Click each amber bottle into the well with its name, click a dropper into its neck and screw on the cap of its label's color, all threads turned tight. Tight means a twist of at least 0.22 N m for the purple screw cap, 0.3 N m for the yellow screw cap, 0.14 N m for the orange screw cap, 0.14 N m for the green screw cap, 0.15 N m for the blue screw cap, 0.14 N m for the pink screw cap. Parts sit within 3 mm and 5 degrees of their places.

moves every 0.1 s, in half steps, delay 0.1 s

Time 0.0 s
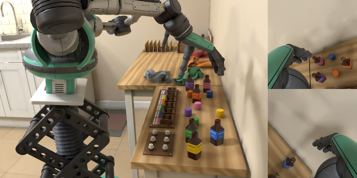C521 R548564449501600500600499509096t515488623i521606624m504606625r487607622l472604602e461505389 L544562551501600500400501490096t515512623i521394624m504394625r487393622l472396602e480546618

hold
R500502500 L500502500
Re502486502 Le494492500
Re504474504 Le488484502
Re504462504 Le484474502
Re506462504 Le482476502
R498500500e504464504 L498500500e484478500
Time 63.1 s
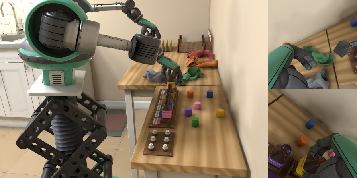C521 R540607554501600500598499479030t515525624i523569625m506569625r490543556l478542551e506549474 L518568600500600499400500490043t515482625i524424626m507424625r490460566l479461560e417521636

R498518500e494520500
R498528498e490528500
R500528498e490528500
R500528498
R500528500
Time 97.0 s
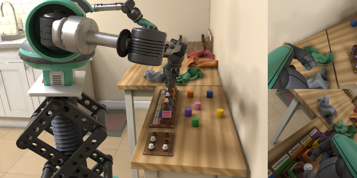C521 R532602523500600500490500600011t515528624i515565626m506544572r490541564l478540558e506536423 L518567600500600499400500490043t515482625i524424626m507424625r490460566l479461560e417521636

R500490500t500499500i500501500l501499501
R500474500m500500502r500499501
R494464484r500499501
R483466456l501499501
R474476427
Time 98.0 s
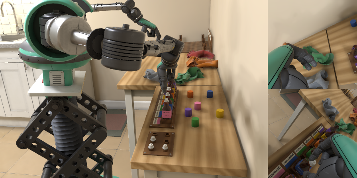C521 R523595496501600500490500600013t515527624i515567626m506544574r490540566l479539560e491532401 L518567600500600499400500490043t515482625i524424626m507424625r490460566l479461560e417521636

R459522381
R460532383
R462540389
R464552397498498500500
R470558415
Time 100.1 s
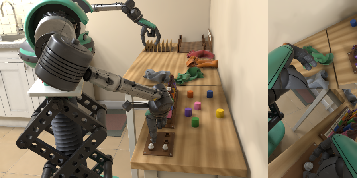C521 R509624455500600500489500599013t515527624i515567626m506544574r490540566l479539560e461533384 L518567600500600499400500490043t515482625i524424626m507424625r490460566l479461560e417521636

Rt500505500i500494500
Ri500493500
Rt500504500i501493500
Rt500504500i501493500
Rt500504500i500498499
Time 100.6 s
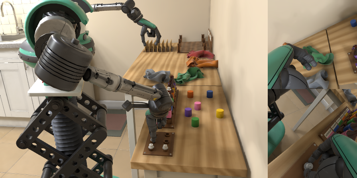C521 R509623455500600500489500599005t515532624i515560626m506544574r490540566l479539560e461533384 L518567600500600499400500490043t515482625i524424626m507424625r490460566l479461560e417521636

Rt500502499i501495498
Rt501506498i502491497m500500497r500500498l500501498
Ri502490497r500500497l500500497
Rt500506498m500500497
Rt501507498m500500497r500500497l501500497
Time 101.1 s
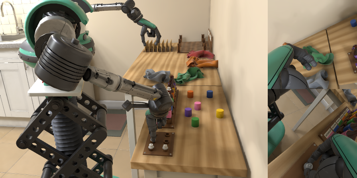C521 R509623455500600500489500599002t515534624i516558626m506544572r490540564l479539558e461533384 L518567600500600499400500490043t515482625i524424626m507424625r490460566l479461560e417521636

Rm500500497r500500497
Rm500500497l501501498
Rm500500497r500500497l500500498
R500490500
R500474500m500500497r500501498l500501498
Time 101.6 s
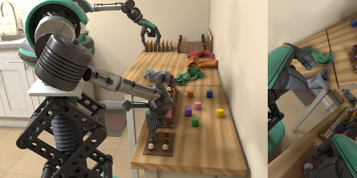C521 R509623455500600500489500599002t515534624i516558626m506544568r490540561l479540555e461533384 L518567600500600499400500490043t515482625i524424626m507424625r490460566l479461560e417521636

R502450506
R504430516
R513420538m500500499r500501499l500501499
R521418566500502502500
R530424591e564496521
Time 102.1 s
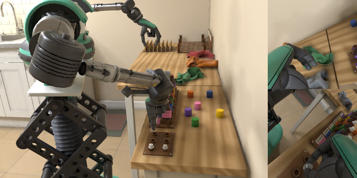C521 R510611458501600500490500599002t515534624i517557626m507544565r490541558l479541553e458531383 L518567599500600499400500490043t515482625i524424626m507424625r490460566l479461560e417521636

R534436607
R538450615
R539462621
R539472625
R541478625
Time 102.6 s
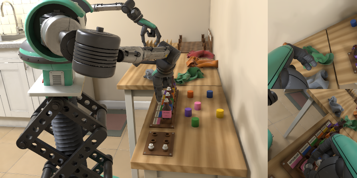C521 R518596484500600499490501600002t515534624i517557626m507544565r490541558l478541552e480531392 L518567600500600499400500490043t515482625i524424626m507424625r490460566l479461560e417521636

R541486627e594500592
R541490627e584498600
R539500625e574502606
R539504621e560508607
R536512609e546514599
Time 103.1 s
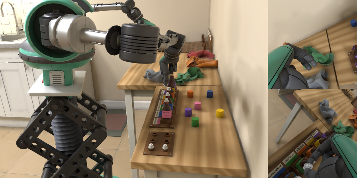C521 R528592516500600499490501600002t515534624i517557626m507544565r490541558l478541552e502531416 L518567600500600499400500490043t515482625i524424626m507424625r490460566l479461560e417521636

R532516593e534514589
R523524570e521516570
R515528546e511516546
R509522524e502514522
Re500508508
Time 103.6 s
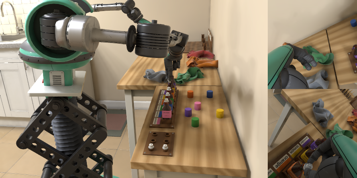C521 R535597537500600499490501600002t515534624i517557626m507544565r490541558l478541552e510535437 L518568600500600499400500490043t515482625i524424626m507424625r490460566l479461560e417521636

R502502500502500500500t502507498i500493498r499501499
hold
hold
R500506502
R498512502
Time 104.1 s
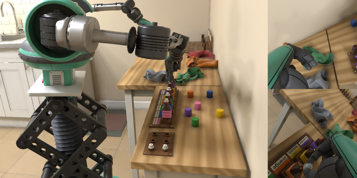C521 R536598538500600500490500600002t516534624i516558626m507544565r490542557l478541552e510536438 L518567600500600499400500490043t515482625i524424626m507424625r490460566l479461560e417521636

R498516502
R500516502
R500516500
R500516500
R500516500
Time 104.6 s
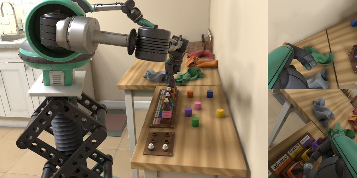C521 R536602539500600500490500600002t517534624i516557626m507544565r490542557l478541552e510538439 L518567600500600499400500490043t515482625i524424626m507424625r490460566l479461560e417521636

R500518500
R500518498
R500514498
R500504498t499508498
R500494498
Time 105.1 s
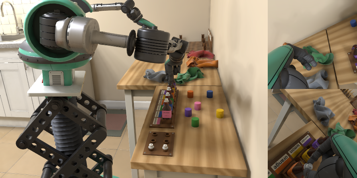C521 R536603539500600500490500600003t517533624i516556626m507544565r490542557l478541552e510539439 L518567599500600499400500490043t515482625i524424626m507424625r490460566l479461560e417521636

R500494498
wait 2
R500496500t500506498i501495498
Rt500502500i500498500
Rt500499500i500501500
Rt500498500
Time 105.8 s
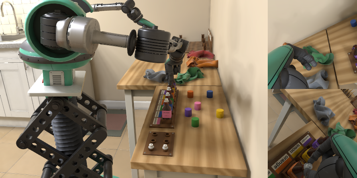C521 R536602539500600500490500600003t516533624i516558626m507544565r490542557l478541552e510538438 L518567600500600499400500490043t515482625i524424626m507424625r490460566l479461560e417521636

Rt500498500i500502500
Rt500498500i500502500
Rt500495500i499506500m500500501r500499501l500499501
Rt499497500i499506499m500501503r500500502l501498503
Rt499499500m500500504r500499506
Rl501499506
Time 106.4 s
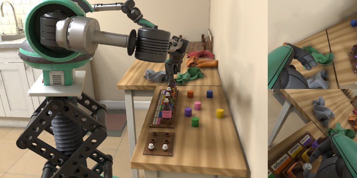C521 R536602539500600500490500600011t516528624i515563626m507544566r490541558l478540553e510538438 L518567600500600499400500490043t515482625i524424626m507424625r490460566l479461560e417521636

Rm500500503
Rr500500502
Rm500500502r500500502
Rm500500502l500500501
Ri500499500
Rm499500502r500499501
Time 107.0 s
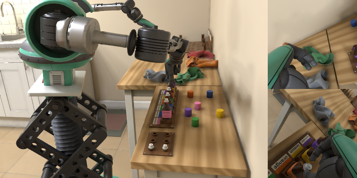C521 R536602539500600500490500600012t515528624i515566625m507544571r490541565l479539559e510538438 L518567600500600499400500490043t515482625i524424626m507424625r490460566l479461560e417521636

R500490500t500499500i500501500e502488500
R500474500m500500502
R496464482
R491468454
R486476420m500499501
R482484396e466486405
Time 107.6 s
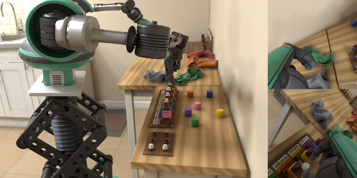C521 R535596535500600500490500600013t515528624i515567625m507544573r490540566l479539560e510535434 L518568600500600499400500490043t515482625i524424626m507424625r490460566l479461560e417521636

R480492382e454488397
R477498376e444492397
R477502374e434494399
R477506372498498500500
R477506374
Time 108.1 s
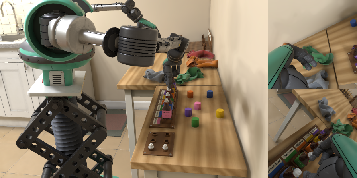C521 R530594507500600500491500600012t515528624i515567625m507543574r490540566l479539560e498532409 L518568600500600499400500490043t515482625i524424626m507424625r490460566l479461560e417521636

R477510374
R477516374
R479520372
R479524374
R477528376
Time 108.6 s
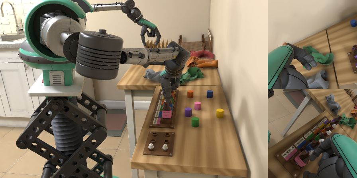C521 R524597476501600500490500599012t515528624i515567625m507543574r490540566l479539560e476532390 L518567600500600499400500490043t515482625i524424626m507424625r490460566l479461560e417521636

R478538382
R480546388
R484552406
R488556428
R493552452498500500500
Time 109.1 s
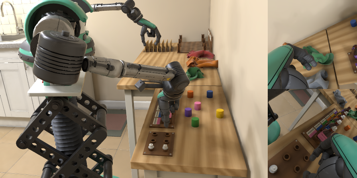C521 R519607448500600501490499599012t515528624i515567625m507543574r490540566l479539560e459530383 L518567600500600499400500490043t515482625i524424626m507424625r490460566l479461560e417521636

R497544474
R498530490
hold
R500504500
hold
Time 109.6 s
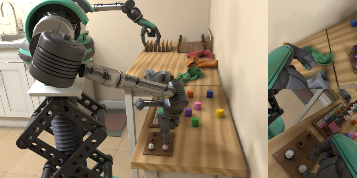C521 R518617441500600500490500599012t515528624i515567625m507543574r490540566l479539560e458531383 L518567600500600499400500490043t515482625i524424626m507424625r490460566l479461560e417521636

hold
R500514500
R500530500
R498536500
R498530500
R500516500
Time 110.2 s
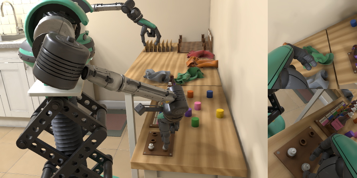C521 R518621441500600500490500599012t515528624i515567625m507543574r490540566l479539560e460533383 L518567600500600499400500490043t515482625i524424626m507424625r490460566l479461560e417521636

R500506500
hold
Rt500503500i500498500
Rt500505500i500496500
Ri500496500
Rt500505500i500495500
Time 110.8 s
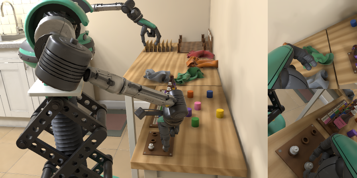C521 R518623441500600500490500599009t515530624i515565625m507543574r490540566l479539560e461533384 L518567600500600499400500490043t515482625i524424626m507424625r490460566l479461560e417521636

Rt500504500i501495500
Rt500504500i501495500
Rt500501500i500499500
Rt500505498i500495498m500500499r500500499l500500499
Rt501507497i501493497m500500497r500500497l501500497
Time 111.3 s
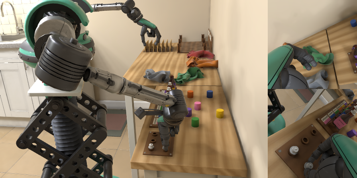C521 R518623441500600500490500599003t515534625i516561626m506543574r490540566l479539560e461533384 L518567600500600499400500490043t515482625i524424626m507424625r490460566l479461560e417521636

Rt500508498i501492498
Rt501508498m500500497r500500497
Rm500500497r500500497l500500498
Rm500500497l500500498
Rm500500497r500500497l500500498
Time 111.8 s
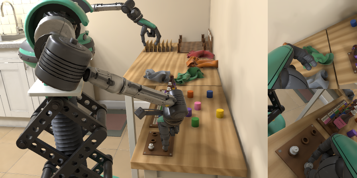C521 R518623441500600500490500599001t515535624i516559625m507544570r490540561l479539556e461533384 L518567600500600499400500490043t515482625i524424626m507424625r490460566l479461560e417521636

R500490500m500500497l501501498
R500472500
R502450508m500500497r500501498l500501498
R502430518
R507420544
